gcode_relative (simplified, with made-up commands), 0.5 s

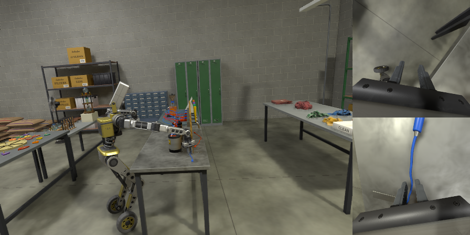R 531 -523 769, 10 -2 -99, -98 18 -11, 21. L 381 398 883, 7 25 -97, 97 -26 0, 37. Base. Camera -506 -1973 1500, 52 83 -21, 83 -55 -7

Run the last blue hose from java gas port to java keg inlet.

T1 G91 G1 X0.1 Y-0.1 Z-14.1
